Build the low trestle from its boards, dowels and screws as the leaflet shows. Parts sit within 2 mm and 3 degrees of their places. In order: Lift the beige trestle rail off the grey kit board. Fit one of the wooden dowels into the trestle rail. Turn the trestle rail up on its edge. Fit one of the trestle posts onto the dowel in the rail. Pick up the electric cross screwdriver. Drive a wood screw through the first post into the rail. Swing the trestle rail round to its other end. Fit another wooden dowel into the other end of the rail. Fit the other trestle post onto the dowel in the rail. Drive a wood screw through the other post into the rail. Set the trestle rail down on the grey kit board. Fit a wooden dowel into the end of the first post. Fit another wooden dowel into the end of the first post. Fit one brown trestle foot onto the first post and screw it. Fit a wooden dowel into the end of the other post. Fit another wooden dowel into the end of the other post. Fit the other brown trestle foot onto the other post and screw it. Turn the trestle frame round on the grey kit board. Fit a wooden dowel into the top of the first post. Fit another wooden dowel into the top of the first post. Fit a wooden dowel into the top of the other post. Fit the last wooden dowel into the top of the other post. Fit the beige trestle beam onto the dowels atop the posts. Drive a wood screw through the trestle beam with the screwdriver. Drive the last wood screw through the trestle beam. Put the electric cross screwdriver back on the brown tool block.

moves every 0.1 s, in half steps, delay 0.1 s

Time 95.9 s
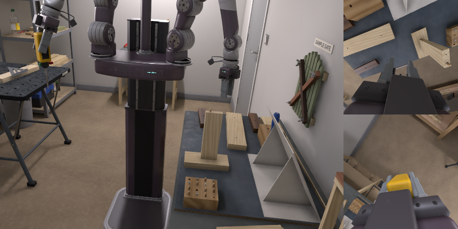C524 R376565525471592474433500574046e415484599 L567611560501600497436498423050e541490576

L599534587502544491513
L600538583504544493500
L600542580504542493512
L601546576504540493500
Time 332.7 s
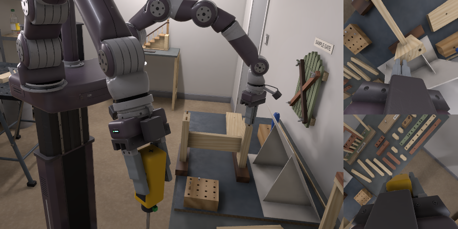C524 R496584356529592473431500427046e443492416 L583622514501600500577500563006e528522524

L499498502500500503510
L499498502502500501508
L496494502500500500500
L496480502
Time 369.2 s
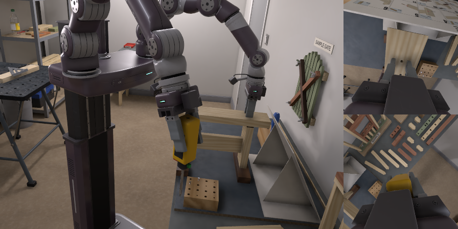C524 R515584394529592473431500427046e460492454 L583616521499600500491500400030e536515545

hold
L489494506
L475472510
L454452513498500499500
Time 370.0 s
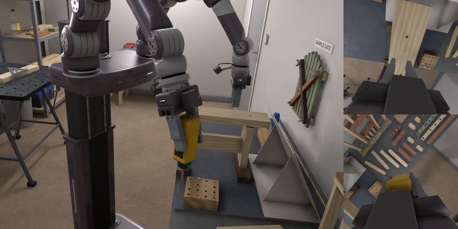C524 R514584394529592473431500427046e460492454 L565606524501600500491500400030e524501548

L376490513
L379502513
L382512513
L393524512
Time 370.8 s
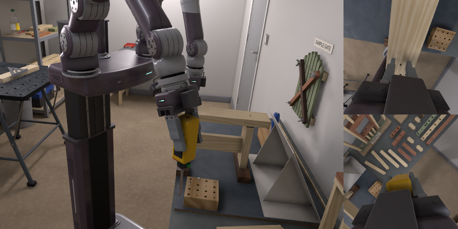C524 R514584394529592473431500427046e460492454 L524613527501600500491500400030e504493549

L497520503
L499514504
L499518504
L499524504
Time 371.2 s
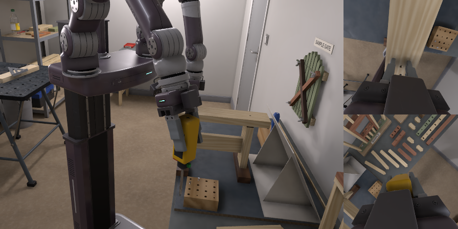C524 R514584394529592473431500427046e460492454 L524616527500600500491500400030e505495547

L499530504
L499536504
L499540504500500500500
L504500501
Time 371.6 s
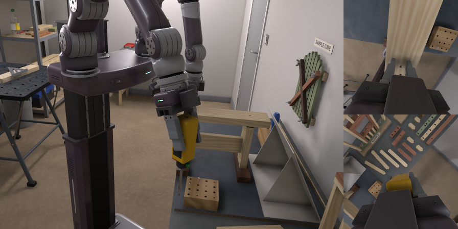C524 R513584394529592473431500427046e460492454 L524617527501600500491500400030e506496546

hold
hold
hold
hold
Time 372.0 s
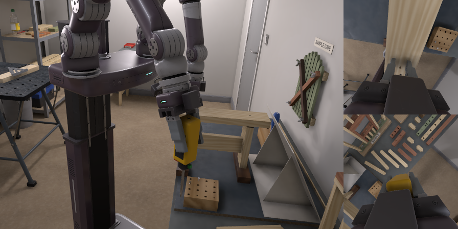C524 R515584393529592473431500427046e460493454 L525617527500600500491500400030e506496546

R505510534500494500500 L496472510500498500500
R515524564500488500500 L500448521500492500500
R523534592500484500500 L517448553497476500500
R525538605500482500500e511498518 L535466590499460502500e512468553
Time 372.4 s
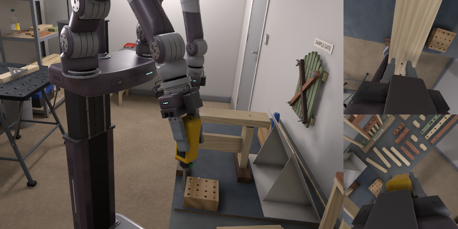C524 R517588402530592474436500424046e461492456 L525610530501600500495500400030e503492550

R528544613500480500500 L549488610500450500500e530482551
R530548614500480500500 L555504613501446498500
R530548614503480500500 L554514609503446500500
R528548613503478500500 L552518604503450500500
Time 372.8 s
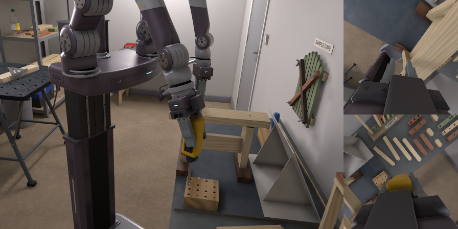C524 R523598425534591478447500415046e466492463 L535609551500600498530498405030e508488561

R528546613500478500500 L543518594503456500500
R528548613500478500500 L535516576501464498500
R528548613500478500500 L518508546503478497500
R531546610501478498500
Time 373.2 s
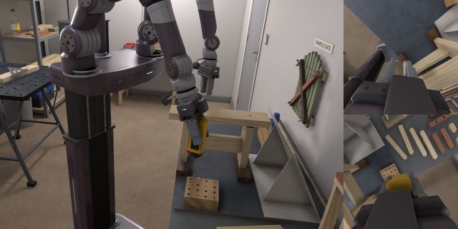C524 R529609448537592484461499408046e473496472 L544613568500600498556499417030e516492571

R531544604501478498500
R527542599503480500500
R524534582502484501500
R518526564500488500500 L499500502500500500500
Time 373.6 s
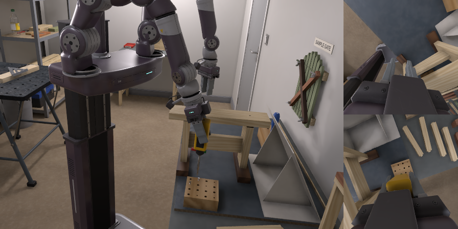C524 R535619470539592489474500403046e478505483 L544613569501600500558499418030e516492572

R511514542501492498500
R506506524501494498500 L497498500
hold
hold
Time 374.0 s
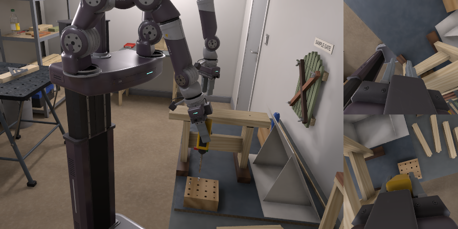C524 R538622477540591492480500402046e481509488 L544613570500600500558499418030e517492572

hold
R497498500
hold
hold
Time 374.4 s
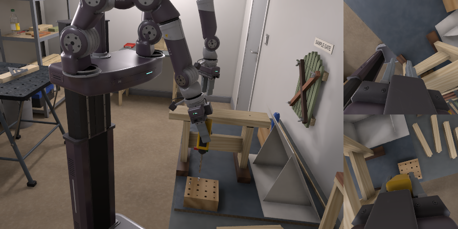C524 R538622477540591492480500402046e481509488 L544613569500600500558500418030e517492572

hold
hold
R494496498 L496498499
R493496496 L494498498
hold
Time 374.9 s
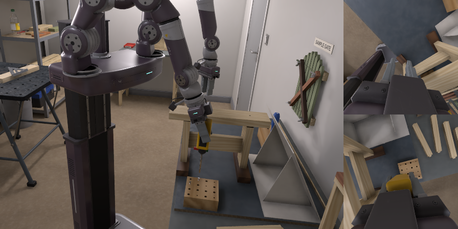C524 R538622477540591492480500402046e481509488 L544613569500600500558500418030e517492572

hold
hold
R499514502
R500528503
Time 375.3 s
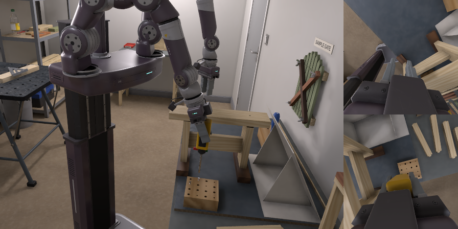C524 R538622477540591492480500402046e481509488 L544613569500600500558500418030e516492571

R499528504
R499516502
R497510500
R496508499
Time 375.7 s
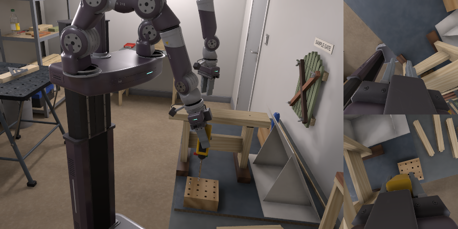C524 R538628477540591492480500402046e482515488 L544613569500600500558500418030e516492571

R494506500
L498498499
hold
hold
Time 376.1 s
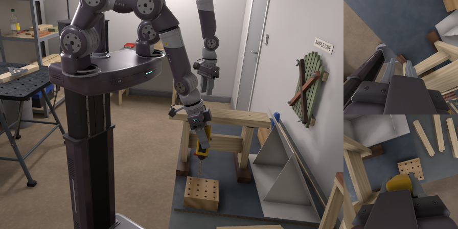C524 R538629478540591492480500402046e481515488 L544613569501600500558499418030e517492571

hold
hold
hold
hold
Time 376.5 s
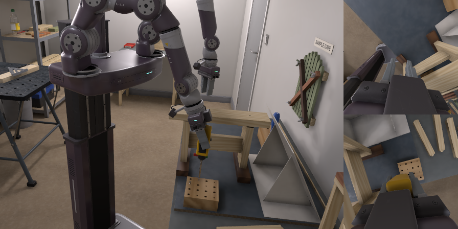C524 R538629477540591492480500402046e482516488 L544613569500600500558499418030e517492571

hold
hold
hold
hold
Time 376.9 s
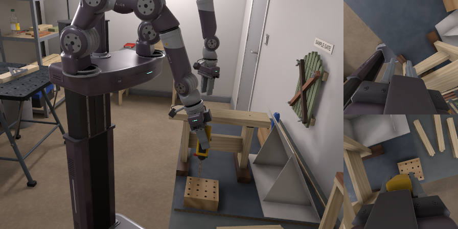C524 R538629477540591492480500402046e481516488 L544613569500600500558499418030e517492571

hold
hold
R496492499
R496478499
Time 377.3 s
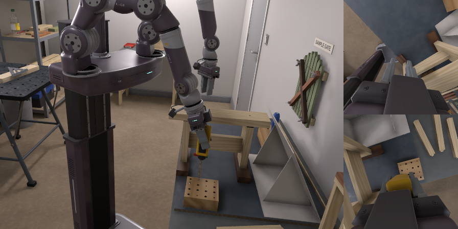C524 R538629477540591492480500402046e481516488 L544613569500600500558499418030e517492571

R498460499
R496448499
R493438496
R487430491500498500500
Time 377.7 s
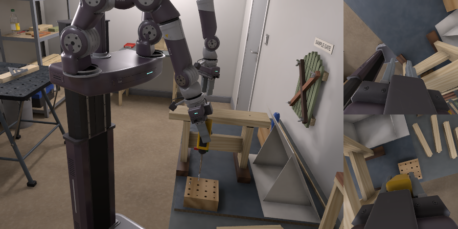C524 R538621477540591492480500402046e481509488 L544613569500600500558500418030e516492571

R478414483501494498500
R469398481501488498500e437428490 Le499500502
R469386499504480498500
R475380526504474498500
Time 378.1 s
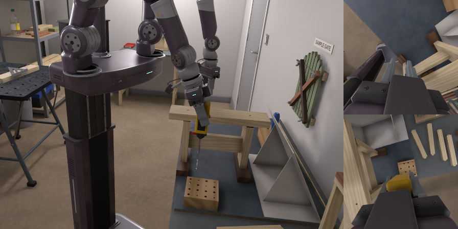C524 R534602474541591495486501401046e472495487 L544613569500600500558499418030e516492571

R479386551504468498500
R482392569503464500500
R480400583503464500500
R476408591500464500500
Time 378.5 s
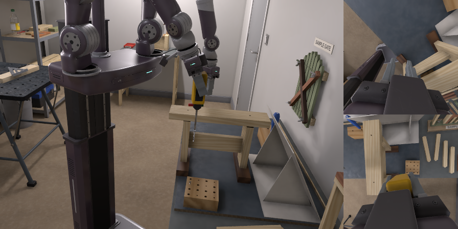C524 R529579486541591507509503400046e457481491 L544613569500600500558500418030e516492571

R472418598500462500500
R471428602498462499500
R477446608497464500500
R487466609497468500500
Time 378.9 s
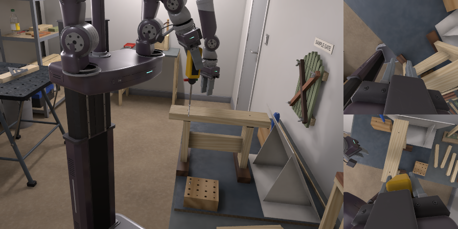C524 R524563506539591515534501406046e444474497 L544613569500600500558500418030e516492571

R504490592497478500500
R516506570500488500500
R515508543
R507504522501498498500
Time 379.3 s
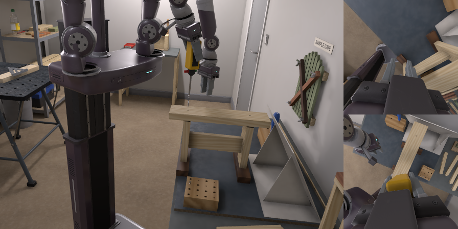C524 R525562524535592519547500411046e445474501 L544613569500600500558499418030e516492571

R499500507
hold
hold
R497496500
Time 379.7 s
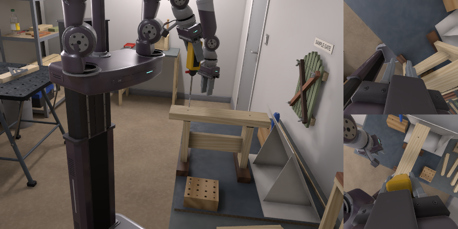C524 R526563526536591519547500412046e447475502 L544613569500600500558500418030e516492571

hold
hold
hold
hold
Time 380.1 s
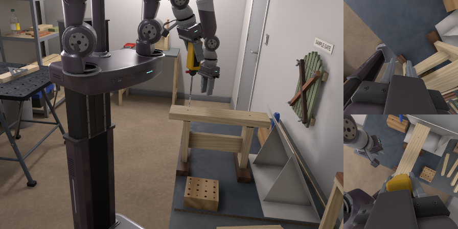C524 R526563526536591519547500412046e447475502 L544613569500600500558499418030e516492571

R493510508
R492520515
R494522513
R496514505
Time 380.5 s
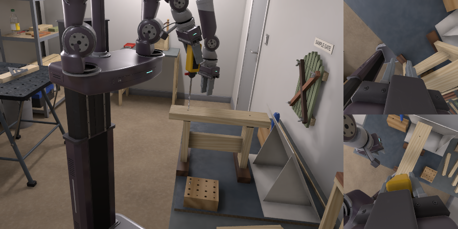C524 R526566528536591519547500412046e448475503 L544613569500600500558499418030e516492571

R496512499
R496510499
R496504499
hold
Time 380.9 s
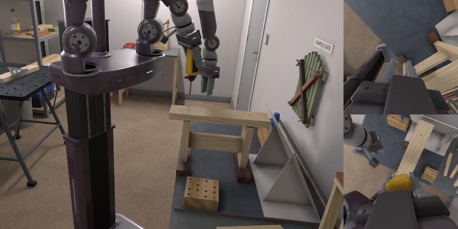C524 R526569528536591519547500412046e450476504 L544613569500600500558499418030e516492571

hold
R496508499
R496520499
R497526497
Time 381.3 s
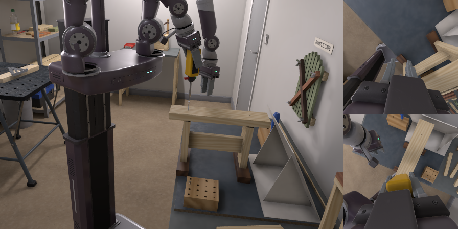C524 R526571528536591519547500412046e450477504 L544613569500600500558499418030e516492571

R497526497
R496518499
R496510499
R496510499
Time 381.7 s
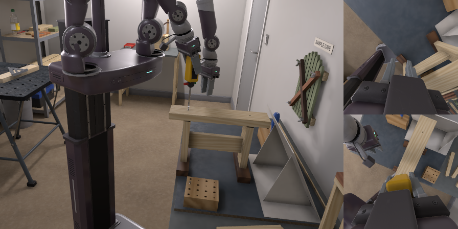C524 R526576528536591519547500412046e453479504 L544613569500600500558499418030e516492571

R496514499
R496518499
R497522497499500502500
R497524497
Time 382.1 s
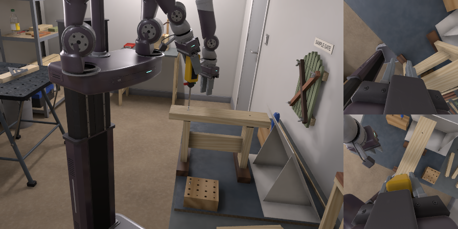C524 R526576528537591519547499412046e453479504 L543613569501600500558499418030e516492571

hold
hold
R498524499
hold
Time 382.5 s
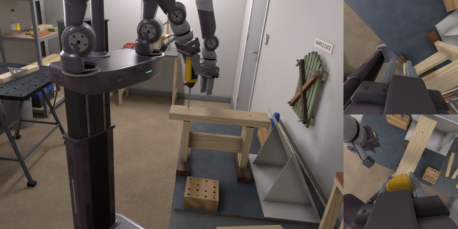C524 R526576528537591519548500412046e453479504 L543613569501600500558499418030e516492571

hold
R497524497
hold
hold
